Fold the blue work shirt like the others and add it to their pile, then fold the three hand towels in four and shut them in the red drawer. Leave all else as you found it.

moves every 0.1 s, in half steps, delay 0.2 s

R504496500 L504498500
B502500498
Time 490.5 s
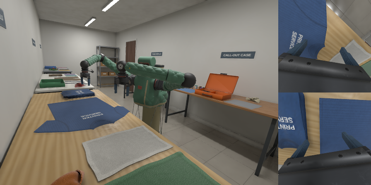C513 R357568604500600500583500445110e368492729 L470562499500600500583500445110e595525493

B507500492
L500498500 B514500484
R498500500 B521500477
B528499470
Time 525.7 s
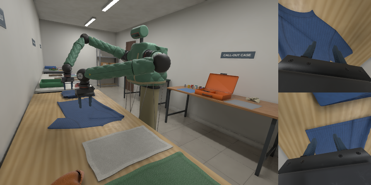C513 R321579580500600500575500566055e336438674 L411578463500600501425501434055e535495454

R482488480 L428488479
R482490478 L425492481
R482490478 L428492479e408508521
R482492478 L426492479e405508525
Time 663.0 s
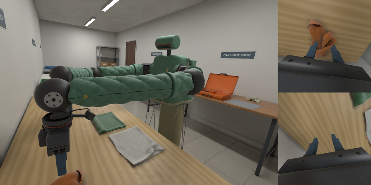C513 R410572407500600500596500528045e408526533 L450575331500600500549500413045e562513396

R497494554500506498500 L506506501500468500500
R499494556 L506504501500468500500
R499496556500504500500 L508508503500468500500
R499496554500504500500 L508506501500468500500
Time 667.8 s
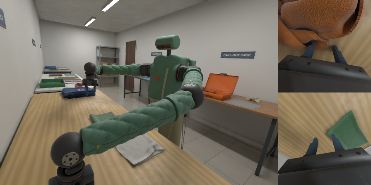C513 R408569504500600500600500507045e391526628 L459611326500600499583501555056e564530395

L500502498500500500486
L500502500
L502502500500500498494
L500502500
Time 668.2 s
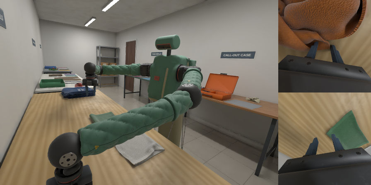C513 R408569504500600500600500507045e391526628 L457611326500600500583501556042e562531396

L500502500502500500496
L498502498
L500502498500500500495
L500502500
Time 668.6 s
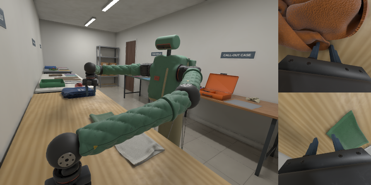C513 R408569504500600500600500507045e391526628 L457611325500600500583500556032e561531397

L500502500500500498496
L500502500
L500502500500502500496
L500502500500502500500
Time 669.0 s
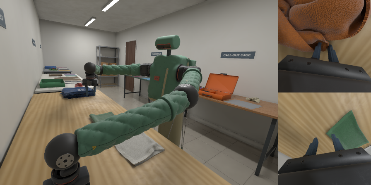C513 R408569504500600500600500507045e391526628 L456611325500600500583500556022e558531398

L500502500500500500495
L498502500
L500502500500500500493
L500502500500500498493
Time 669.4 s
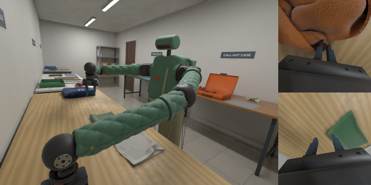C513 R408569504500600500600500506045e391526628 L455611324500600500583500555013e557531399

L500502500
hold
hold
L504502502
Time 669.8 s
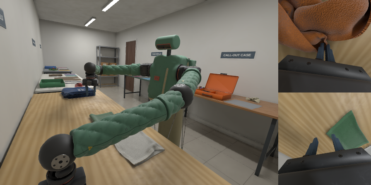C513 R408569504500600500600500506045e391526628 L454611324500600500583500555007e554532400

hold
hold
R502496500 L506492505
R502496502 L505476509
R502492504 L507450513
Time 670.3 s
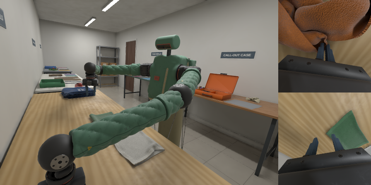C513 R408569504500600500600500507045e391526628 L454611323501600500583500556007e553532400

R503490508 L510426517500500502500e509466495
R503488510 L514412521
R503488510498500500500 L514410521
R503490508 L512414521502502500500
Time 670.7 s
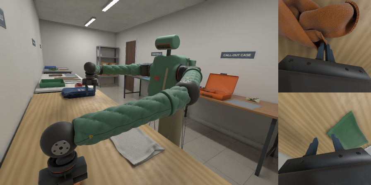C513 R408568504500600500600500506045e391526629 L454602325500600499583500555007e560526397

R501492506498500498500 L510412521500504500500
R502490504498500498500 L510414523500510502500
R501488506496498498500 L510412523498514502500e502464498
R503486506492498497500 L508416525498516502500e500462502
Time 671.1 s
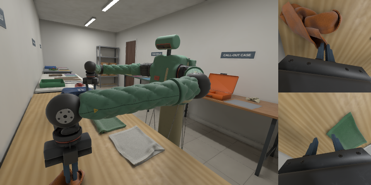C513 R408567506501600499600499506045e391525631 L457582330500600499584501553007e568517393

R503486506492498495500 L506410525498518504500e500462502
R503486506492498495500 L506410525498520504500
R503488506492496495500 L506414525496520504500
R502486504490498495500 L506416525496520504500
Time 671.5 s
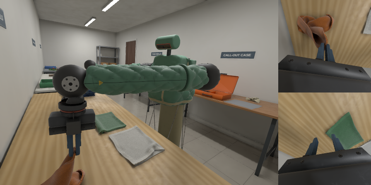C513 R408564507504600494600497508045e392525635 L458564335497600497590504543006e574507391

R504486504492498495500 L506416523498520504500e497470506
R503486506492496495500 L506416523498520504500e493470505
R503486506492496495500 L506410525496520504500e493470505
R503486506492498495500 L506416525496520504500e495470508
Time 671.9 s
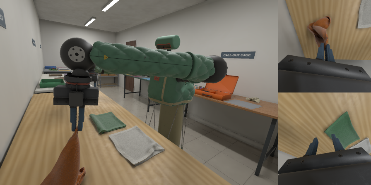C513 R408562508507599489599494510045e393525639 L458547340494600495596507529006e580499391

R506488505492498495500 L506414525498522504500
R503486506490498495500 L506418525498522504500
R504486504490498495500 L504418526496524504500
R503486506492498495500 L503428528494526501500
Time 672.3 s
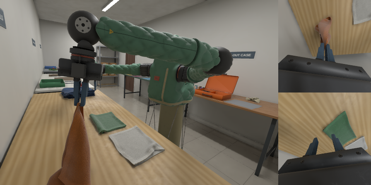C513 R408560510511598484599491512045e394524644 L459531345491599493598510516006e583491391

R503486506492496495500 L503432528494528501500e487474509
R503486506490496495500 L503442530494530501500
R503486506490498495500 L501442530492532501500
R503484506490498495500 L501446532492534499500
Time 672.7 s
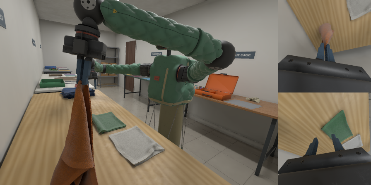C513 R408558511515596478598489515045e396524648 L459516351488599491599512496006e585484392

R504484504492498495500 L499446532492536499500
R502486504492498497500 L499446530492536501500
R501486506490498497500 L499446530492534501500e485480509
R503486506490496495500 L501448532492534499500
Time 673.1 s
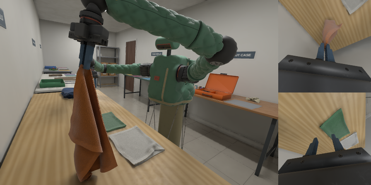C513 R408555512519594471597486518045e398524652 L458503358485598488594511468006e587480393

R505486507490496495500 L501444534492536499500
R503486506492498495500 L501448532492534499500
R501484506492498495500 L499450532492534501500
R503484506490498495500 L497454534492534501500
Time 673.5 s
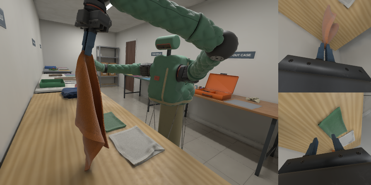C513 R408553513522591466597484521045e399523657 L457493364482598487585508447006e587475395

R503486506490498495500 L496460538492534499500e481484510
R503488506490498495500 L494470546490534497500
R503486506490498495500 L489480549490534497500
R503486506490496497500 L485490553490536497500
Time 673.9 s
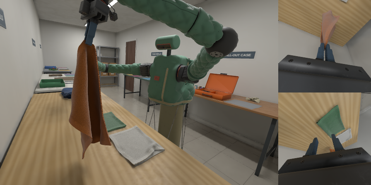C513 R408551515526588460595482524045e401523661 L456484372479597485567503426006e587471396

R503488506488496497500 L485494553492536497500
R503488506488498495500 L487496555492534497500
R503486506490498495500 L489494555490534497500e473494507
R503486506490498495500 L487494555490534497500
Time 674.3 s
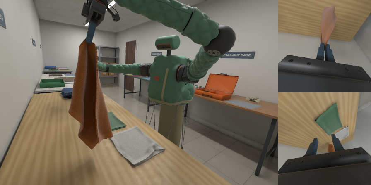C513 R408549516530584454594481527045e403522665 L452482383477596485546496411006e585470397

R503488508490498495500 L487494555490534497500
R503488508490498495500 L485496555490534495500
R503488506488496497500 L485494555490534495500
R501488506488496497500 L485496555492534497500
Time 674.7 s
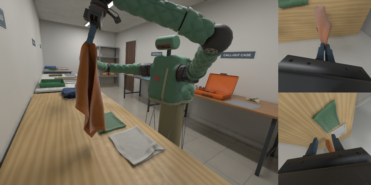C513 R408547518534579449593480530045e406521670 L449482395476595483522489403006e583469398

R501488506490498495505 L487496555492534497490e469498509
R501488506490498495500 L486496559490534495500
R501488506488498497510 L484496563490534495500
R499490506488498497500 L482498565490534495500
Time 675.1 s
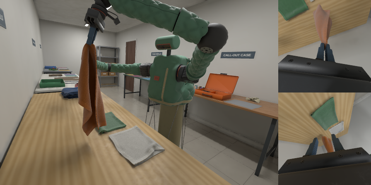C513 R408545519537574444592479533045e408521673 L445481405474595483500483402006e579468399

R499490506488498495504 L482496563491534493500
R499490506490498495500 L482496563491534493500e456494518
R499490506490498497505 L482496563493534493500e456494518
R501490506488498497500 L484496565492534495500e456496518
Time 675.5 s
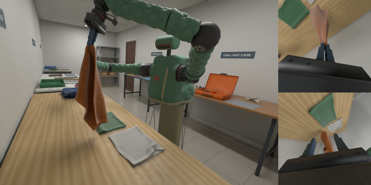C513 R407543520540567438591479537059e410520677 L440481420475595483472476407005e573466402

R501490506488498497504 L484498565490536495500e454498518
R499490506490498497500 L484498563490534495500e454500520
R500490504490498497500 L485496557492530495500e454500520
R502494502492498497500 L488498541494522495500
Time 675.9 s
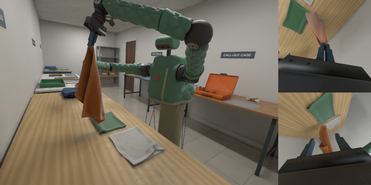C513 R407542522543561434590480540068e412519680 L436481434474595483449471419005e567464405

R502494502494498497500 L493496527496516498500
L501498512
hold
hold
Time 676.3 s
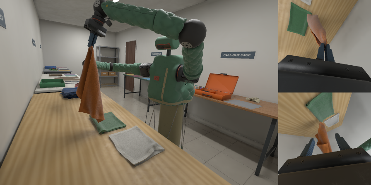C513 R406541522545557432589480542068e413518682 L433481442474595483437470428005e562463408

hold
hold
hold
B499495493
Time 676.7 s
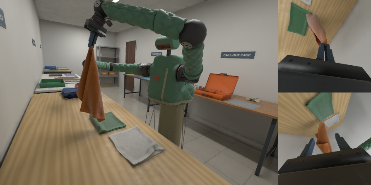C513 R406541522545557431589480542068e413518682 L433481442474595483437470429005e562463408

L504496500 B497485480
B494475465
B492466454
B491461446
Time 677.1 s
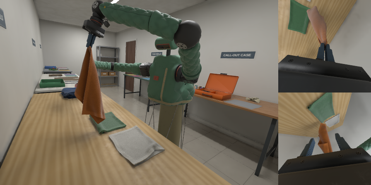C513 R404541528543558431590480540068e415518689 L429481446473595484435470430005e555463411

B491461446
B491466452
B493473462
B496485478
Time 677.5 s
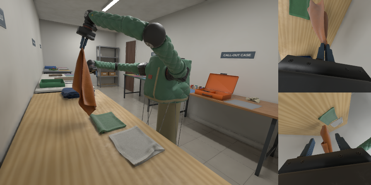C513 R388542575531557424595480524068e425518725 L399481491472595487424470442005e523462429

hold
hold
hold
hold
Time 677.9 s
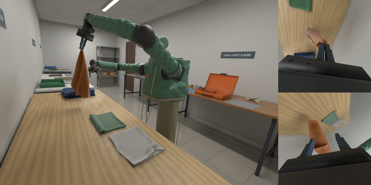C513 R387541588527557422596480519068e431519741 L393481503471595490421470446005e510463439

hold
hold
hold
hold
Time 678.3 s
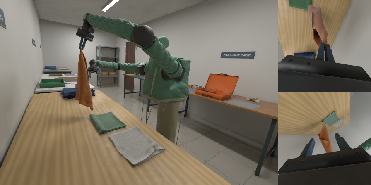C513 R386541589527557422596480519068e432518742 L392481505471595490421470446005e509463440

hold
hold
hold
hold
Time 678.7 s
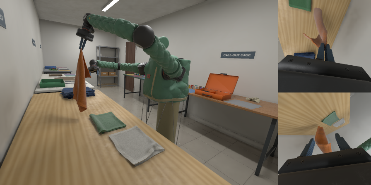C513 R386541588527557423596480519068e432519741 L393481503471595490421470446005e509463439

hold
hold
hold
hold
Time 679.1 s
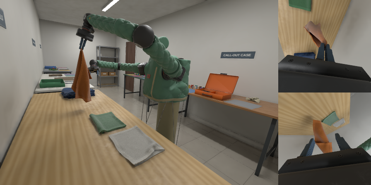C513 R386541588527557422596480519068e432518742 L392481504471595490421470446005e509463440

hold
hold
hold
hold
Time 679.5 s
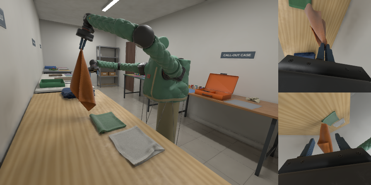C513 R386541588527557423596480519068e432518741 L392481504471595490421470446005e509463440

hold
hold
hold
hold
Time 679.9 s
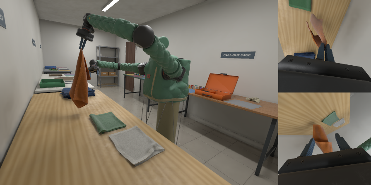C513 R386541588527557422596480519068e432518741 L392481504471595490421470446005e509463440

hold
hold
hold
hold
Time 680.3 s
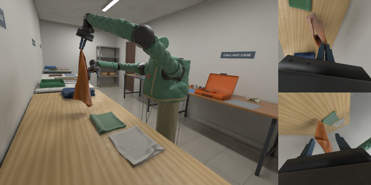C513 R386541588527557423596480519068e432518741 L392481504471595490421470446005e509463440

hold
hold
hold
hold
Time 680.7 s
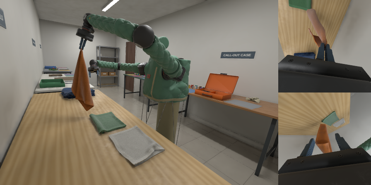C513 R386541588527557422596480519068e432518741 L392481504471595490421470446005e509463440

hold
hold
hold
hold
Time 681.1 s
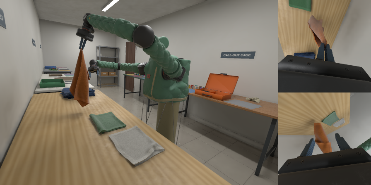C513 R386541588527557422596480519068e432518741 L392481504471595490421470446005e509463440

hold
hold
hold
hold
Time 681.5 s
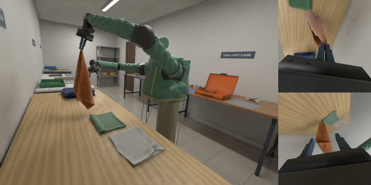C513 R386541588527557422596480519068e432518741 L392481504471595490421470446005e509463440

hold
hold
hold
hold
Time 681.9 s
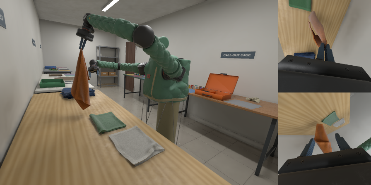C513 R386541588527557422596480519068e432518741 L392481504471595490421470446005e509463440

hold
hold
hold
hold
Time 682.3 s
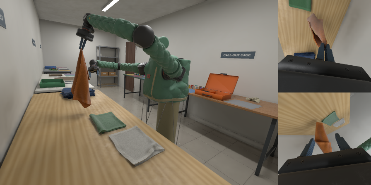C513 R386541588527557422596480519068e432518741 L392481504471595490421470446005e509463440

hold
hold
hold
hold
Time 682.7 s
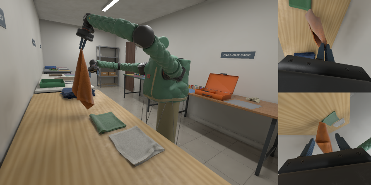C513 R386541588527557422596480519068e432518741 L392481504471595490421470446005e509463440

hold
hold
hold
hold
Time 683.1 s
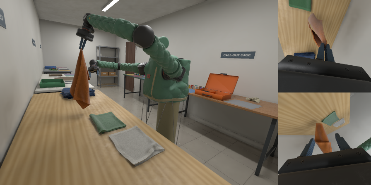C513 R386541588527557422596480519068e432518741 L392481504471595490421470446005e509463440

hold
hold
hold
hold
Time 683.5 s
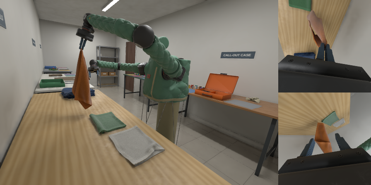C513 R386541588527557422596480519068e432518741 L392481504471595490421470446005e509463440

hold
hold
hold
hold
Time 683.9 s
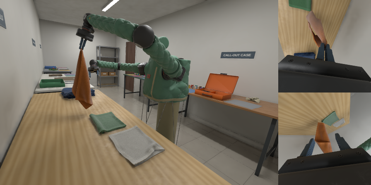C513 R386541588527557423596480519068e432518741 L392481504471595490421470446005e509463440

hold
hold
hold
hold
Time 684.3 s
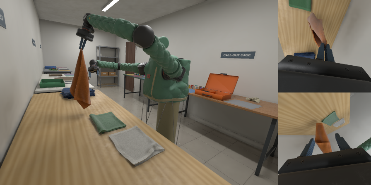C513 R386541588527557422596480519068e432518741 L392481504471595490421470446005e509463440

hold
hold
hold
hold
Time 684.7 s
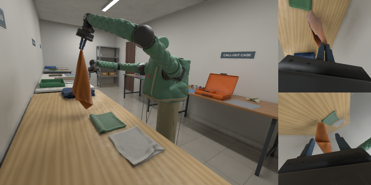C513 R386541588527557422596480519068e432518741 L392481504471595490421470446005e509463440

hold
hold
hold
hold
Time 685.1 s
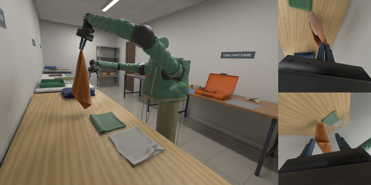C513 R386541588527557422596480519068e432518741 L392481504471595490421470446005e509463440

hold
hold
hold
hold
